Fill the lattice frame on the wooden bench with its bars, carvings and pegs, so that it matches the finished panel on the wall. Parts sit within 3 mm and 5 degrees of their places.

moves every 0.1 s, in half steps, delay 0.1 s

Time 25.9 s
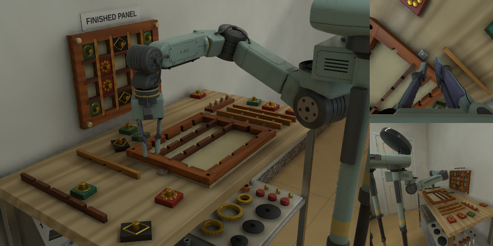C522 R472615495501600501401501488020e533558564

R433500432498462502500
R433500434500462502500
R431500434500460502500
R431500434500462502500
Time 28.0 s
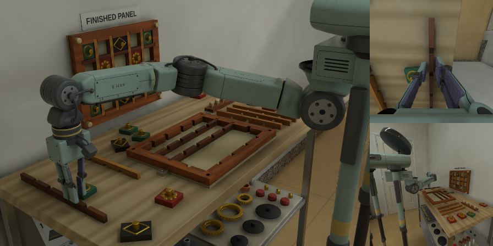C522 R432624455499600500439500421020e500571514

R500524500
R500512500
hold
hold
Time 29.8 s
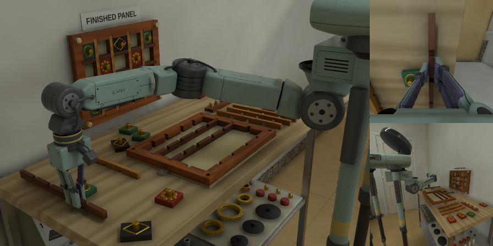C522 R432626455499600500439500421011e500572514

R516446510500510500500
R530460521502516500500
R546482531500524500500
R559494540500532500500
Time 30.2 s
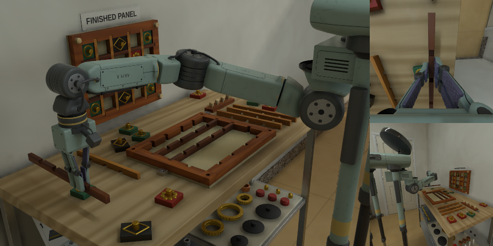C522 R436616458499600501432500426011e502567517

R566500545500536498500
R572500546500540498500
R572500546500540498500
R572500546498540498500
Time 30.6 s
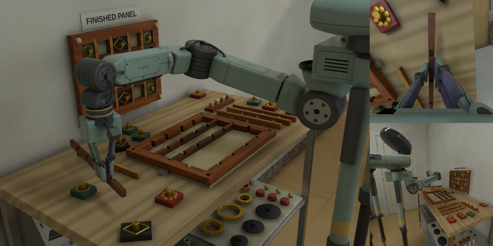C522 R450616467498600501416499447011e508564533

R571500548498540498500
R573500549500540498500
R574500547500540498500
R572500546500540498500
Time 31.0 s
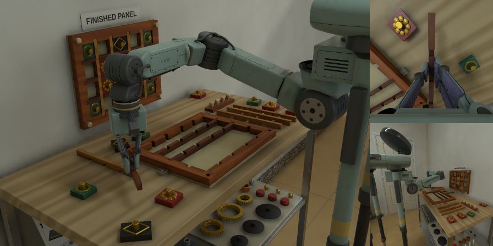C522 R464616477499600501404499472011e517561548

R569500548500538498500
R571500548500540498500
R572500546500540498500
R572500546500538498500e559504550
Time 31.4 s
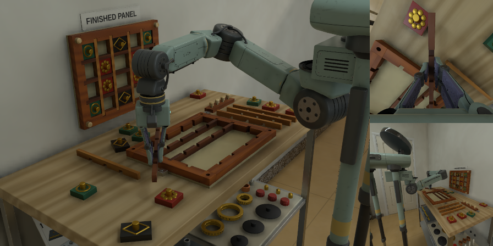C522 R479616487499600501400499500011e529557559

R571500548500538498500e558522554
R571500548500540498500e561518548
R571500548500540498500
R570500546500538498500
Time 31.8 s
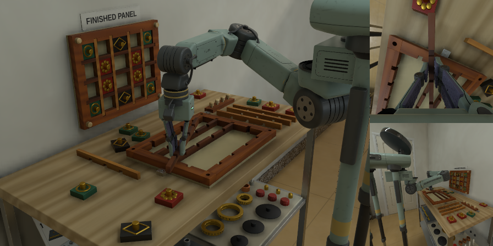C522 R494616497499600501404499528011e542559570

R570500546500538498500
R568502544500538498500
R557508537500532498500
R545514530500526498500
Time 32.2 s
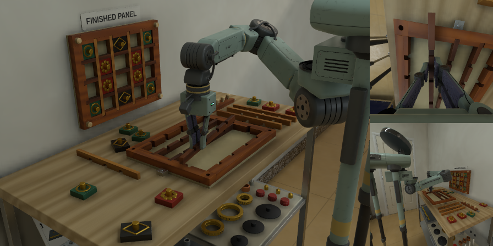C522 R508616506500600501415499552011e559558578

R528520521500516498500
R516518512500508500500
R505512503500504500500
hold
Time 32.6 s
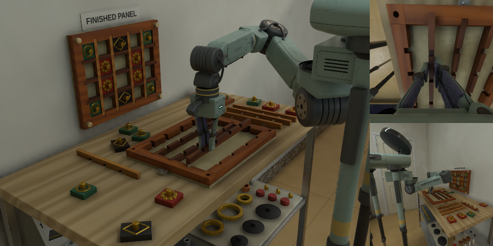C522 R513620510500600501421500561011e568559581

R500500500
hold
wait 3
R500502502
R500504502
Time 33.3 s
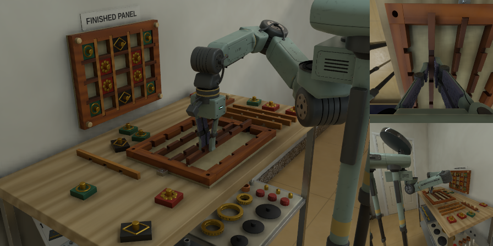C522 R513620510500600501421500561011e568559581

R500504502
R500502502500500502500
R500504502
R500508500
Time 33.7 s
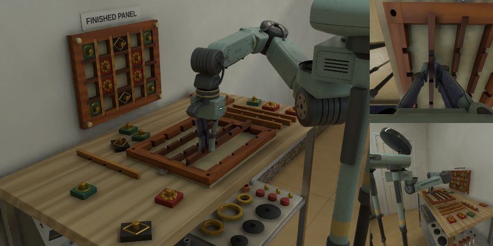C522 R513621510500600501421499561011e568559581

R500512500
R500512500
R500512500
R500512500
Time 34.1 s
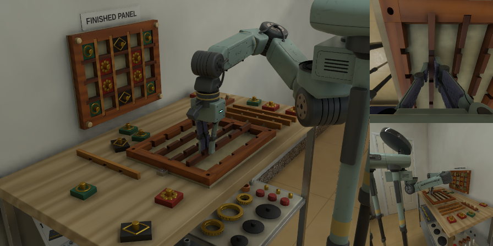C522 R513623510500600501421499561011e568560581

R500512500
R500512500
R500510500
R500510500
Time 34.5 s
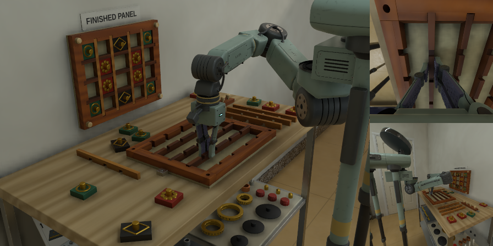C522 R513626510500600501421499561011e568561582

R500508500
hold
R500502500
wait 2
R500502500500500500510
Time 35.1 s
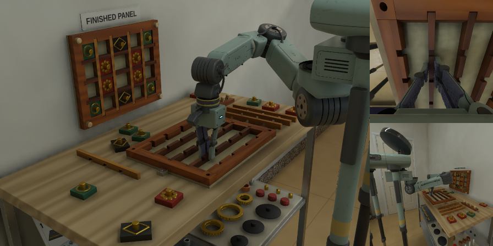C522 R513627510500600501421499561011e568562582

R500502500500500500508
R500500500
hold
hold
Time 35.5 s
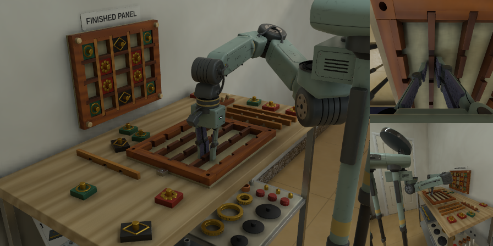C522 R513627510500600501421499561020e568562582

hold
R500488500
R500474500
R503452505500502500500
R506442511500504500500
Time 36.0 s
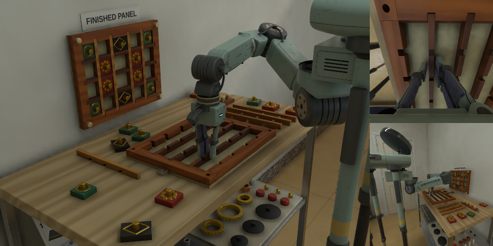C522 R513625510500600501421499561020e568561581

R514452528500512500500
R525472546500522500500
R536488567500532498500
R544496581500538498500
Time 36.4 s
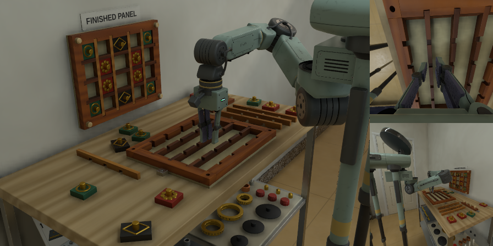C522 R516615516499600501427499568020e577558582

R547500586498540500500
R548500590500542500500
R548502590500542500500
R546502588500540498500
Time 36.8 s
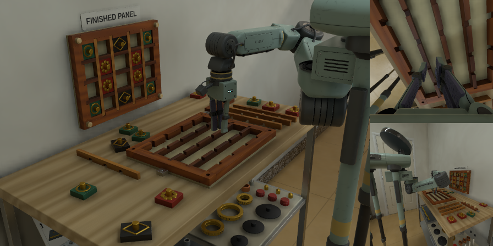C522 R525615533500600500449500586020e600562583

R548500590500542498500
R548500588502540498500
R546500588502542500500
R546500588500540500500
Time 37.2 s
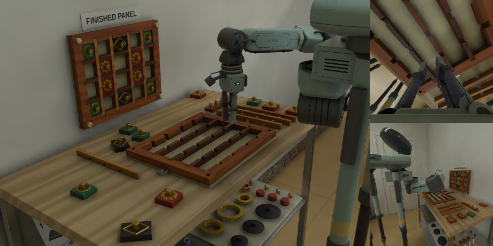C522 R535615552500600500476500597020e620565578

R547500592500542498500
R548500588502542498500
R546500588502542498500
R548500590502542500500
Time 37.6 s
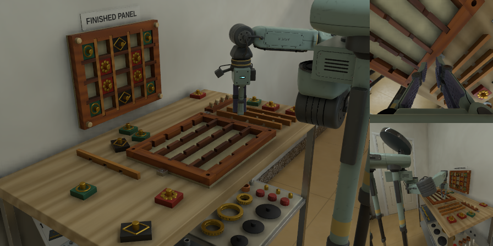C522 R544615570500600500505500600020e634567572

R546500590500540500500
R548500590500542500500
R546500588502540498500
R545500586502540498500
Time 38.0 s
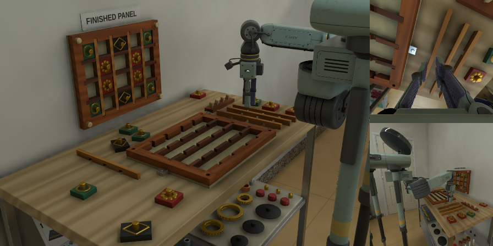C522 R554615588500600499534501594020e641568567

R539508574502534500500
R530516560502528500500
R520522539502518498500
R509520523500510498500
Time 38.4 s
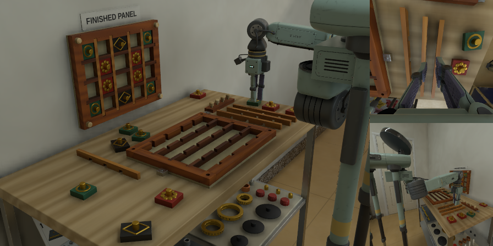C522 R562617604499600499556501583020e643569566

R503514507
R500504502
R500500500502500500500
hold
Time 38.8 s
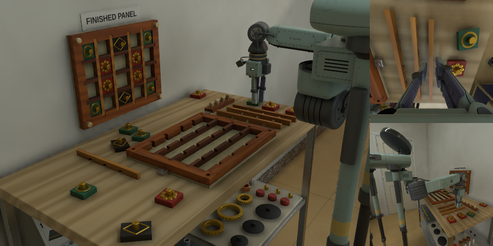C522 R564620607500600499560500580020e643570566

R500502500
R498512498
R497524497500500502500
R498536498
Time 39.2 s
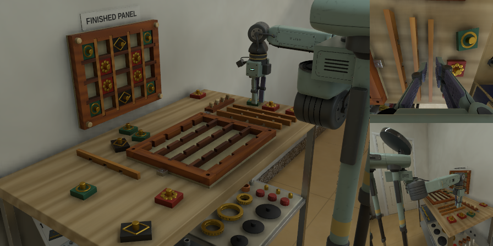C522 R564620607500600500560500580020e643570566

R500540500
R500534500
R500524500
hold
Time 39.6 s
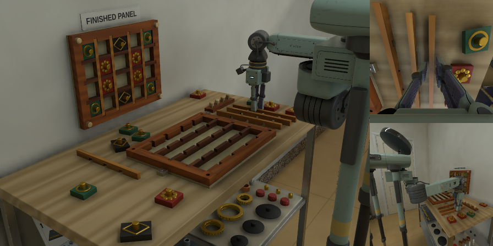C522 R563628607499600500560501580020e644574566

hold
hold
R500500500500500500480
hold
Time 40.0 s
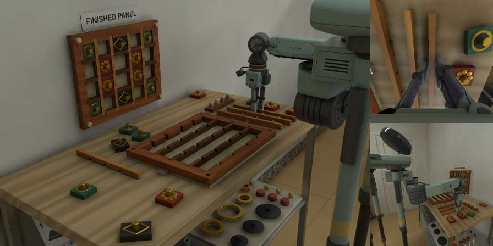C522 R563629607499600500560500580019e644575566

hold
hold
hold
hold
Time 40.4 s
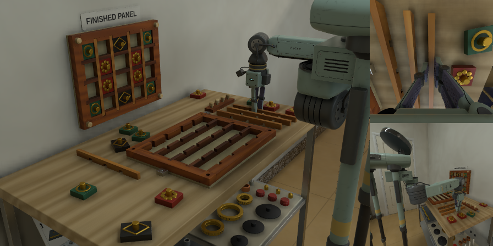C522 R563629607499600500560500580012e644575566

hold
hold
R500488500e500500500
R500474500e498492500
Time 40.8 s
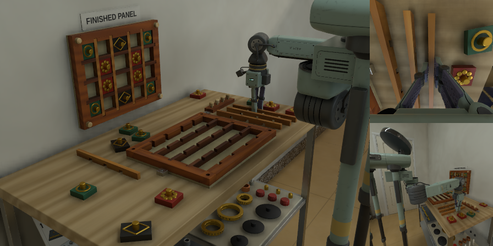C522 R563629607499600500560501580011e644575566

R498456498e496482499
R493442492e492472500
R482448482
R470464467
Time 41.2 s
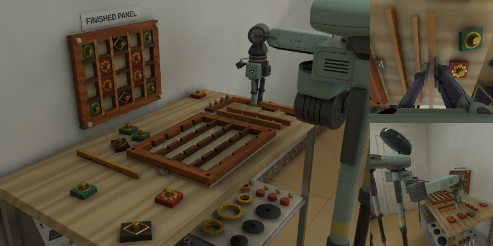C522 R563619606499600500560500580011e644572566

R454482449
R441494434500502500500
R433500424
R427500421
